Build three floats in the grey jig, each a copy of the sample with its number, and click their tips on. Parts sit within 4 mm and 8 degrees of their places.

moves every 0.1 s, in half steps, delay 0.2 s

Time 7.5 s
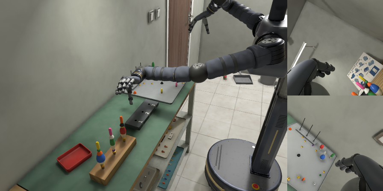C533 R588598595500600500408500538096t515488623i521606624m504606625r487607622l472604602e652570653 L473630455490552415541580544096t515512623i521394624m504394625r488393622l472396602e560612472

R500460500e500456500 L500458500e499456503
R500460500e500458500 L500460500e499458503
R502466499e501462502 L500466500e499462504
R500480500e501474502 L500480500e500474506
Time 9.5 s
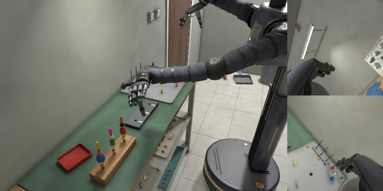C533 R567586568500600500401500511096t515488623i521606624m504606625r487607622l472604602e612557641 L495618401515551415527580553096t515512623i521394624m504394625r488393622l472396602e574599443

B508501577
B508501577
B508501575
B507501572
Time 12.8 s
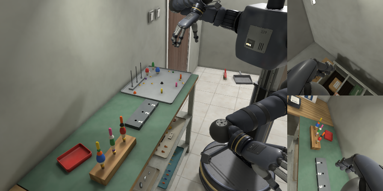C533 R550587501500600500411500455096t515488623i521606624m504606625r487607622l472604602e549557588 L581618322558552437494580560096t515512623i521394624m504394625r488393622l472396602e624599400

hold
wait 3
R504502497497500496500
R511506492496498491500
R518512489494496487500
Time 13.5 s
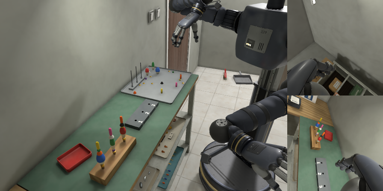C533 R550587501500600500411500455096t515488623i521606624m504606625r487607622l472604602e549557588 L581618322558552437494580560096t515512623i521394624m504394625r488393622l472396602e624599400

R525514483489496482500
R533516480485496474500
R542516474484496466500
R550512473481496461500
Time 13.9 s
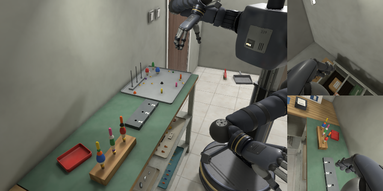C533 R556589497513599493412508452096t515488623i521606624m504606625r487607622l472604602e548561588 L581618322558552437494580560096t515512623i521394624m504394625r488393622l472396602e624599400

R555508470477498453500
R559502469474500448500
R564490470471500442500
R564478470470502434500e499556508
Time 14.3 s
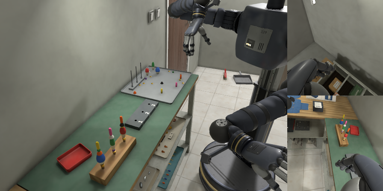C533 R568591490544587479419528448096t515488623i521606624m504606625r487607622l472604602e547568589 L581618322558552437494580560096t515512623i521394624m504394625r488393622l472396602e624599400

R560464471471506428500e500560512
R550450475470510422500e506558511
R537434479468512414500
R520422484469516408500
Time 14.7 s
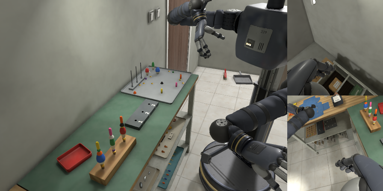C533 R583584483578548461439552441096t515488623i521606624m504606625r487607622l472604602e547580591 L581618322558552437494580560096t515512623i521394624m504394625r488393622l472396602e624599401

R494414491472518403500
R465410498474522399500
R434414508475524395500
R406426517476526390500
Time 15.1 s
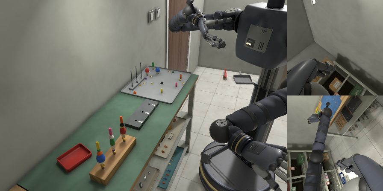C533 R586563479582478447475570433096t515488623i521606624m504606625r487607622l472604602e551593595 L581618322558552437494580560096t515512623i521394624m504394625r488393622l472396602e624598401

R377442526477528386500
R355464538479530384500
R341494551479530382500
R333526565478530380500
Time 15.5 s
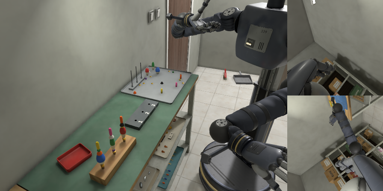C533 R560546484524420445517560422096t515488623i521606624m504606625r487607622l472604602e558605602 L581618322558552437494580560096t515512623i521394624m504394625r488393622l472396602e624598401

R335558579478532378500
R345590589476534378500
R365618598474534381500
R389640603475536385500e549530534
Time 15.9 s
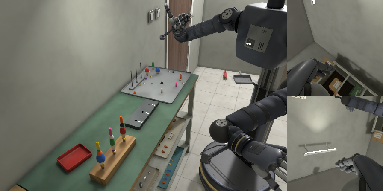C533 R521554500438431462535519408096t515488623i521606624m504606625r487607622l472604602e569614610 L581618322558552437494580560096t515512623i521394624m504394625r488393622l472396602e624598401

R418654608476538389500e549526534
R449658613475540393500e550520532
R476650614472542399500e552514529
R500636612471542406500e552512527
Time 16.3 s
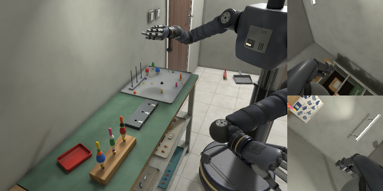C533 R497589524400502492507480402096t515488623i521606624m504606625r487607622l472604602e580619618 L581618322558552437494580560096t515512623i521394624m504394625r488393622l472396602e624599400

R515612607469542416500e549510524
R526584599469540428500e544510520
R528560588469538441500e542510517
R530542578471536450500e537508514
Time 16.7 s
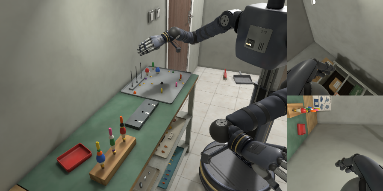C533 R498619549425565511460469414096t515488623i521606624m504606625r487607622l472604602e591621624 L581618322558552437494580560096t515512623i521394624m504394625r488393622l472396602e624599400

R531528572472532458500e537504514
R530520566475528464500e535502512
R531514559476528468500e532500510
R530508555479526471500e530500511
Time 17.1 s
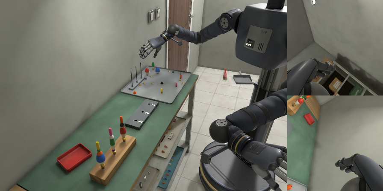C533 R506628566456589509430471435096t515488623i521606624m504606625r487607622l472604602e600622627 L581618322558552437494580560096t515512623i521394624m504394625r488393622l472396602e624599400

R531506549481522473500e528498511
R530504543484520477500e526496511
R527502538484518480500e524496510
R524500534487516482500e520496509
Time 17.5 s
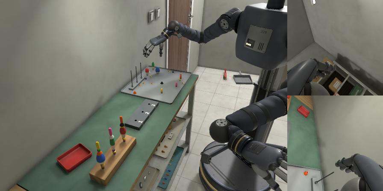C533 R514631577477597499414479453096t515488623i521606624m504606625r487607622l472604602e607622629 L581618322558552437494580560096t515512623i521394624m504394625r488393622l472396602e624599400

R521498529489514486500e518494507
R518498521492510489500e515496505
R515500518494508491500e511496506
R512498512495506493500e509496504
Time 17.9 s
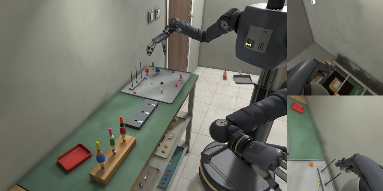C533 R520631584488599491407486466096t515488623i521606624m504606625r487607622l472604602e611622630 L581618322558552437494580560096t515512623i521394624m504394625r488393622l472396602e624599400

R507498507497504494500
hold
R500500502
hold
